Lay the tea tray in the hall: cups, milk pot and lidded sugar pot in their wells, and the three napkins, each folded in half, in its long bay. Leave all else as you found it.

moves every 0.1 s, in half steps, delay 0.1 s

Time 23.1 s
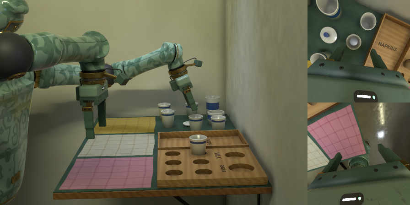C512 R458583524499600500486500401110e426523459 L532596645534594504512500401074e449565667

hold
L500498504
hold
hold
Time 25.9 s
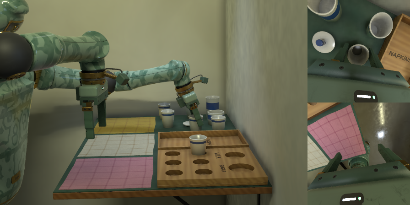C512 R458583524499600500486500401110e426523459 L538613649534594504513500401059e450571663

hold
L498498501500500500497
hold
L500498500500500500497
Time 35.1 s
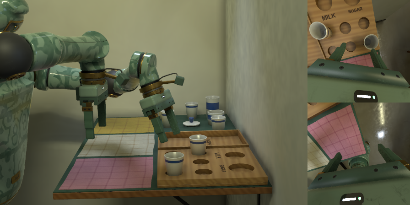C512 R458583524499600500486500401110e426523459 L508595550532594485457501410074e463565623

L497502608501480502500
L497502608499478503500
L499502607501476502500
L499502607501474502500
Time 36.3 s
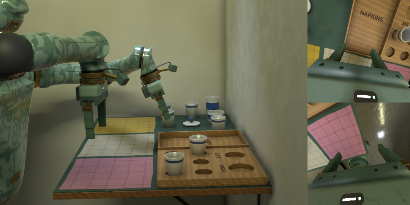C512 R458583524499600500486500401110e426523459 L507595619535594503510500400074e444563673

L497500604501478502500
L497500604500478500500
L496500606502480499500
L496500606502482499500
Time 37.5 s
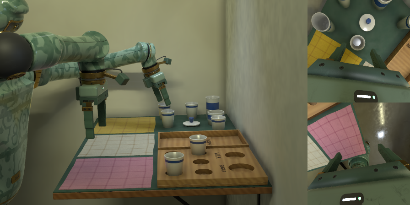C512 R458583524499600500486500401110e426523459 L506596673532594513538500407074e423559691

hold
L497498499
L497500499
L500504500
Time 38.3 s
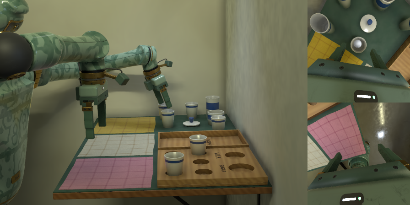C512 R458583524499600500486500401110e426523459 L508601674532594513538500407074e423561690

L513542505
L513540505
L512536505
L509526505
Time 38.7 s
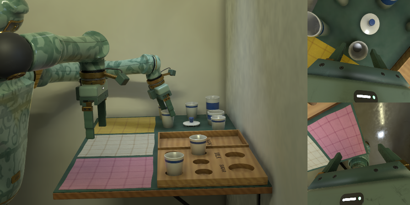C512 R458583524499600500486500401110e426523459 L511610675532594513538500407074e425564689

L505518502
hold
hold
L498498501498500501500
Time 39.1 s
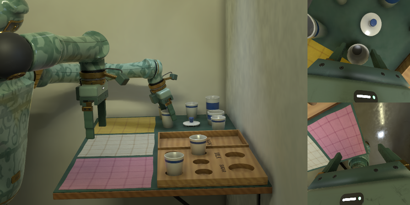C512 R458583524499600500486500401110e426523459 L511612675532594513538501407074e425565689

L498498501498500501497
hold
L500498500500500500497
hold
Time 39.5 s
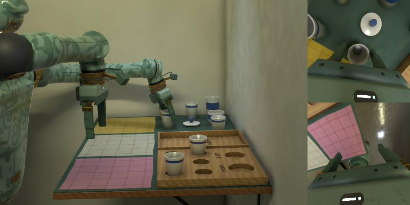C512 R458583524499600500486500401110e426523459 L511612675531594513538500407068e425565689

L497498499500500500497
hold
L498500501500500500497
L500500500
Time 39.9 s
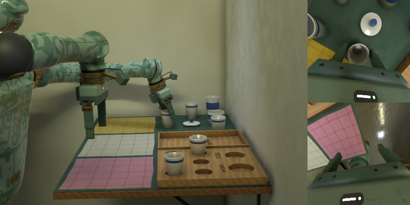C512 R458583524499600500486500401110e426523459 L511612675531594513538500407062e425565689

L500500500500500500497
hold
L498498501502500499497
hold
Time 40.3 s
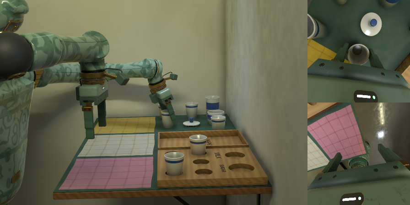C512 R458583524499600500486500401110e426523459 L511612675531594513538500407056e425565689

L499498498500500500497
hold
L500498500500500500497
hold
L498498501499500498497
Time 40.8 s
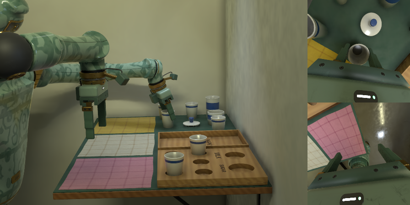C512 R458583524499600500486500401110e426523459 L511612675531594513538501407053e425565689

L497498499499500498497
L497498499500500500497
L500498500500500500497
L500498500500500500497
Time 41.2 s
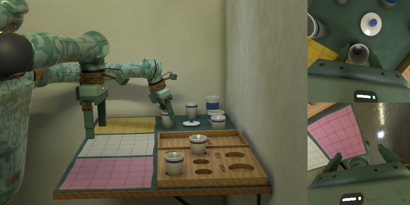C512 R458583524499600500486500401110e426523459 L511612675532594513538500407053e425565689

L500494500500500500497
L497488499500500500497
L497474499500500500497
L500456500500502500497
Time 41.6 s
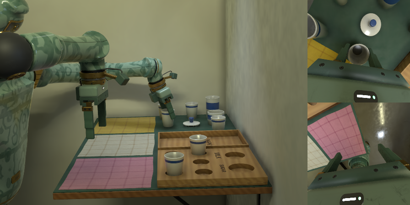C512 R458583524499600500486500401110e426523459 L511611675532594513538500407053e425565689

L499446489500504500497
L498442470500506500497
L500452445500510500497
L500470422500512500497
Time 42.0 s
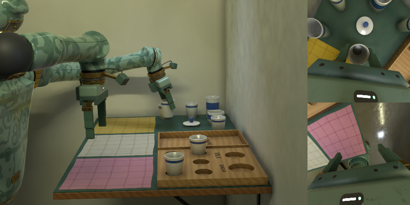C512 R458583524499600500486500401110e426523459 L511600671532594512534500406053e427562688

L498486410500514500497
L498494405500518500500
L500498404500520500500
L499500402500520500497
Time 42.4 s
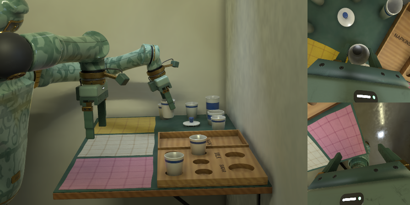C512 R458583524499600500486500401110e426523459 L512597648533594507521500402053e435563682

L499500402500520500497
L497500403500522500497
L497500403500524500497
L497498403500524500497
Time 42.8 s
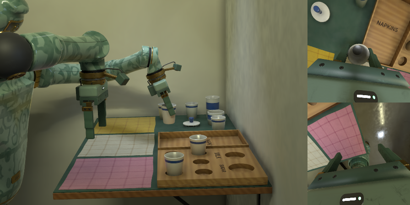C512 R458583524499600500486500401110e426523459 L512598630534594503507501400053e441564676

L499498402498522501497
L499500402498522501497
L497500403500524500500
L497498403499524498497
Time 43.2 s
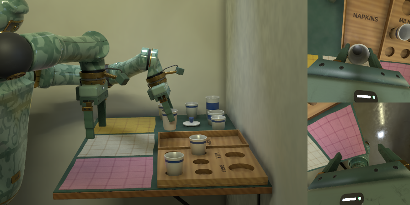C512 R458583524499600500486500401110e426523459 L512598606533594496487500401053e451566663

L498498405499522498497
L498498405500520500497
L497498403500520500500
L497498403499520498500
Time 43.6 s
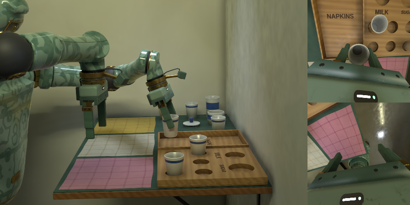C512 R458583524499600500486500401110e426523459 L512598587532594491473500404053e456566653

L497500403499518498500
L496500406499516498497
L496500411500514500500e512506425
L497502417500512500500
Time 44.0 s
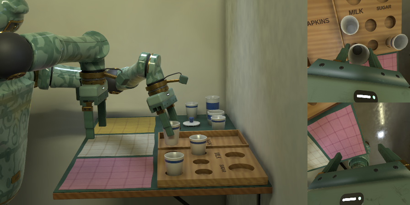C512 R458583524499600500486500401110e426523459 L511598567531594487461500408053e461566637

L498510428499508498500
L500520445499504498500
L498524465
L498520483
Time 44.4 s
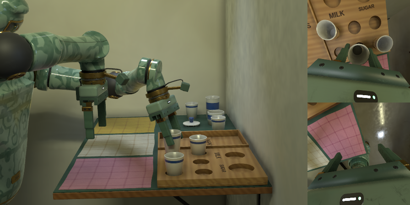C512 R458583524499600500486500401110e426523459 L511602552530594486456500410053e462568621

L499512494
hold
L498500501
hold
L499498503500500500497
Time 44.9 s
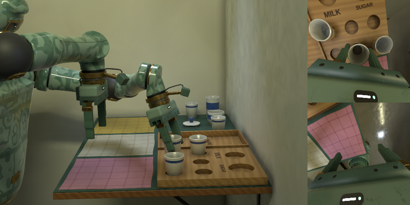C512 R458583524499600500486500401110e426523459 L511604551531594485456500410053e462569621

L498498501500500500497
L498498501500500500497
L500502500
L500506500500500500497
L498508501500500500497
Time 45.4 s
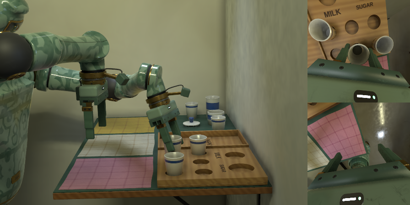C512 R458583524499600500486500401110e426523459 L511605551531594485456500410053e462570621

L499510503
L499510503500500500497
L500508500500500500497
L499508498500500500497
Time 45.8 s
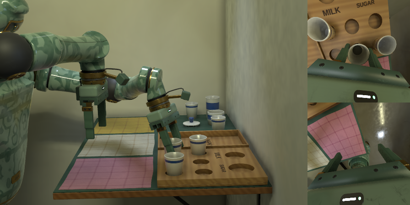C512 R458583524499600500486500401110e426523459 L511607551530594485456500410053e461571621

L497508499500500500497
L498508501
L498506501499500498497
L498504501499500498497
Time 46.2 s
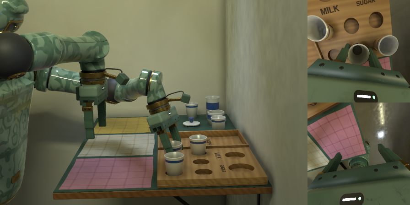C512 R458583524499600500486500401110e426523459 L511609551531594485456500410053e461572621

L498504501
L500504500500500500497
L500502500500500500497
L498500501500500500497
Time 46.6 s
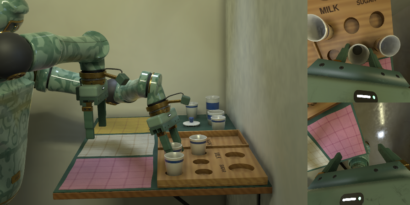C512 R458583524499600500486500401110e426523459 L511610551531594485456500410053e461573621

L498500501500500500497
L500500500500500500497
L499500498500500500497
L497500499500500500497
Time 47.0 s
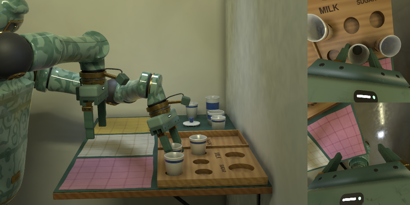C512 R458583524499600500486500401110e426523459 L512611551531594485456500410053e461573621

hold
hold
L500498500500500500517
hold
hold
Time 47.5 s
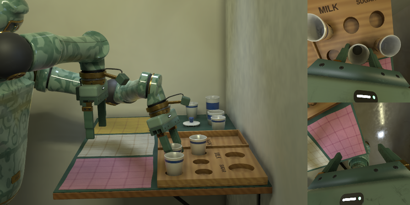C512 R458583524499600500486500401110e426523459 L511611551531594485456500410069e461573621

L498500501
hold
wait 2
L498488501
L495478503
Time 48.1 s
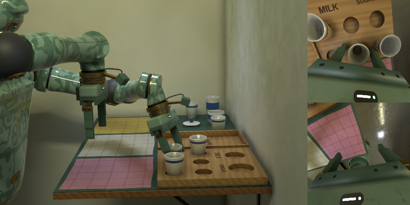C512 R458583524499600500486500401110e426523459 L511611551531594485456500410070e461573621

L491462504
L488450508
L487442520
L485442538500498500504
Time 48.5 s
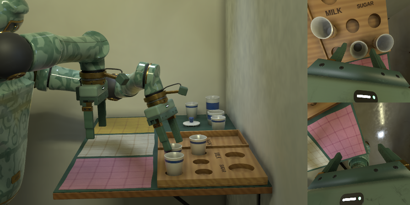C512 R458583524499600500486500401110e426523459 L510602552531594485456500410070e462569623

L490456565500492500500
L494476583501486502500
L497492590501482502500
L498500592500478500500
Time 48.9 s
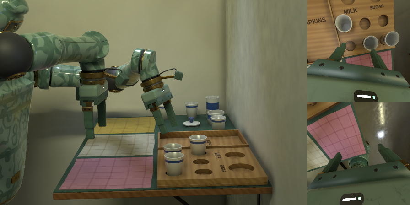C512 R458583524499600500486500401110e426523459 L508594567532594487463500407074e462564634

L497502595500476500500
L497502595499474503500
L498502592499472503500e475500563
L498500592501470502500
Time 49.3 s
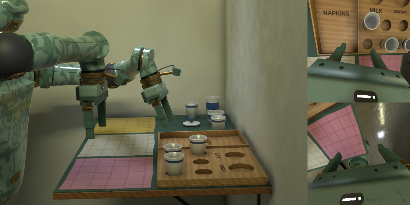C512 R458583524499600500486500401110e426523459 L508594587534594493481499402074e458563650

L498500592500470500500
L498500592500470500500
L498502592501468502500
L499500594501466502500
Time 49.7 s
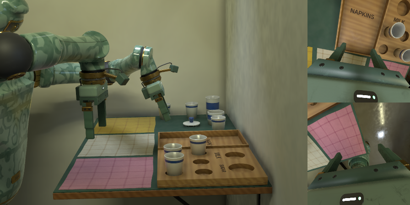C512 R458583524499600500486500401110e426523459 L507595610534594502507499400074e449562666

L497500593500466500500
L497500593500466500500
L497500593500466500500
L498500592502466499500
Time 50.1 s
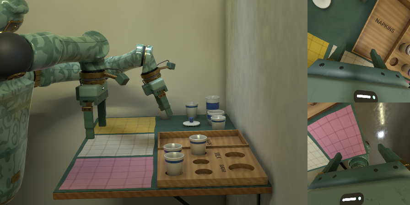C512 R458583524499600500486500401110e426523459 L507595628533594509529499404074e444560674

L497500593503466501500
L497500593501468502500
L497500593500468500500
L497500593500468500500
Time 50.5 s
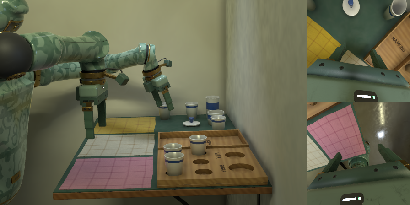C512 R458583524499600500486500401110e426523459 L506595651529594518554500416074e434558683

L496500591500470500500
L497500589500472500500
L497500590500474500500
L497500593502474499500
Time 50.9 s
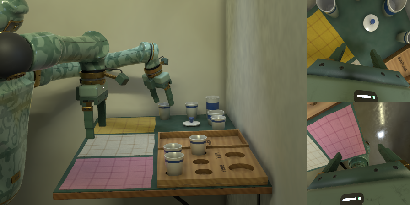C512 R458583524499600500486500401110e426523459 L506596671524594524571500430074e428557688

L496500591502476499500
L495500589500478500500
L496500587500482500500
L498500581502486499500
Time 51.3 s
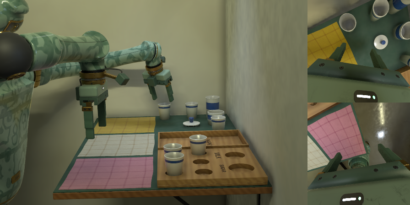C512 R458583524499600500486500401110e426523459 L505596690519594527582500443074e425557690

L499500570502492499500
L498500559
L498498541
L499498525
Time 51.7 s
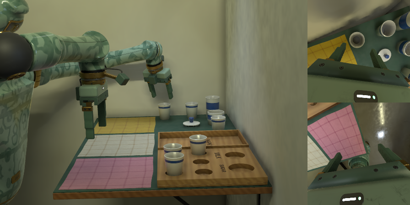C512 R458583524499600500486500401110e426523459 L504596703518594528584500446074e423557691

L499498512
hold
hold
hold
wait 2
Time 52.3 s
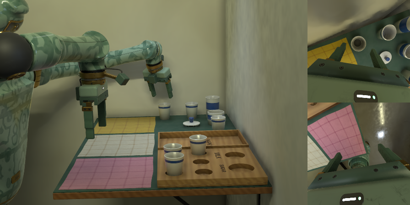C512 R458583524499600500486500401110e426523459 L504596705519594529584500446074e423557691

L501500497
hold
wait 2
L499504503
L500512504
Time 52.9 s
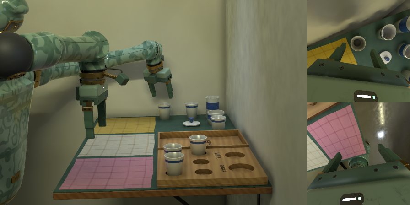C512 R458583524499600500486500401110e426523459 L505597705519594529584500446074e423557691

L504522507
L505532511
L508538512
L507542514
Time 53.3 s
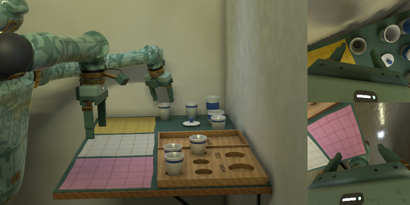C512 R458583524499600500486500401110e426523459 L506604707518594529584500446074e424559690

L507540514
L505536511
L504524507
L503514505
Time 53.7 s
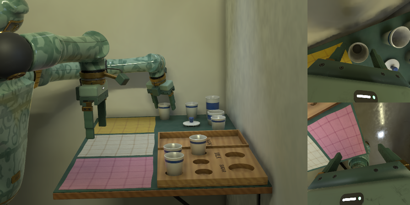C512 R458583524499600500486500401110e426523459 L507611709518594529584500446074e425561689

L502506504
hold
hold
L497498499500500500497
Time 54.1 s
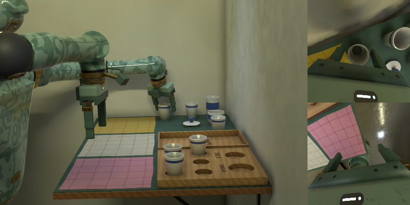C512 R458583524499600500486500401110e426523459 L508612710519594529584500446074e426562689

L497498499500500500497
L498498501500500500497
hold
L500498500500500500497
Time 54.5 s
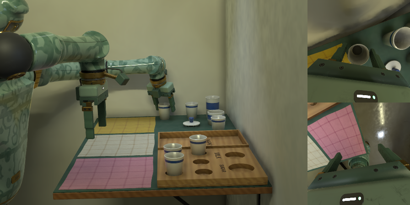C512 R458583524499600500486500401110e426523459 L508612710518594529584500446068e425562689

hold
L499500498500500500497
hold
L498498501500500500497
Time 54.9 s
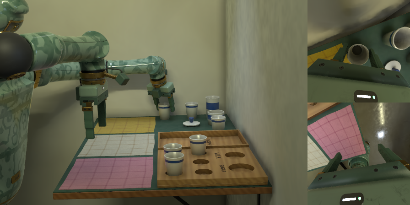C512 R458583524499600500486500401110e426523459 L508613710518594529584500446062e426562689

L498498501
L500498500500500500497
hold
L500498500499500498497
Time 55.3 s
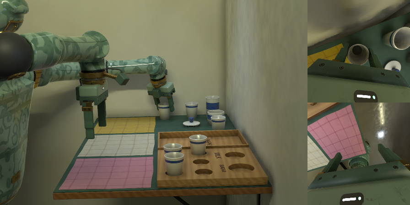C512 R458583524499600500486500401110e426523459 L508612710518594529584500446056e426562689

hold
L497498499500500500497
hold
L498498501500500500497
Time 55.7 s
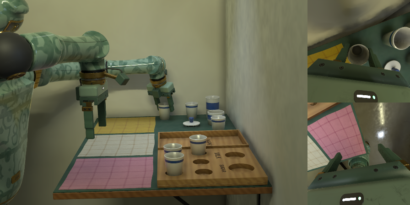C512 R458583524499600500486500401110e426523459 L508612710519594528584500446053e425562689

L498498501500500500497
L500498500500500500497
L499498498500500500497
L499498498500500500497
L498498501500500500497
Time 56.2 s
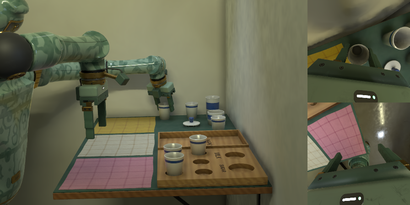C512 R458583524499600500486500401110e426523459 L508612710518594528584500446053e425562689

L498492501500500500497
L498482501500500500497
L499468498500500500497
L500456496500500500497
L499452480500504500497
